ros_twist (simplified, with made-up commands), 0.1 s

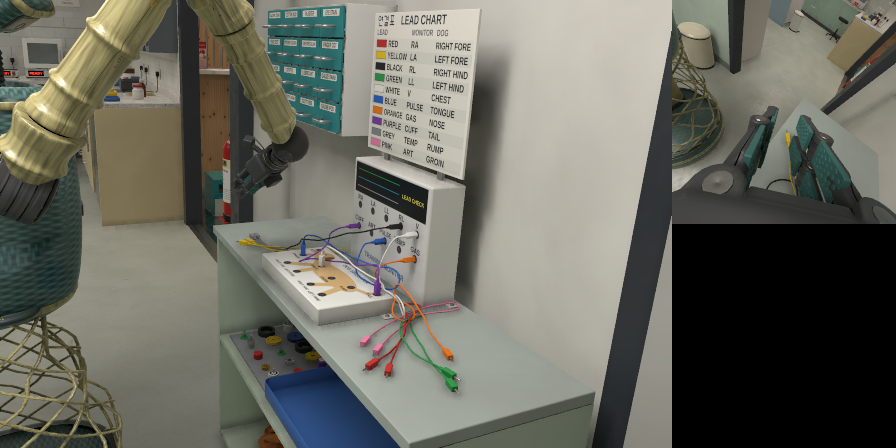R 592 -45 961, -19 78 -59, 94 32 13, 27. Base. Camera 55 -1498 1328, 47 84 -29, 88 -48 4

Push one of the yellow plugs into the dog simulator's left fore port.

twist: {linear: {x: -0.004, y: 0.152, z: -0.107}, angular: {x: 0.08, y: 0.29, z: 0.92}}
gripper: {position: 0.030}
cmd_vel: {linear: {x: 0.000, y: 0.000}, angular: {z: 0.00}}
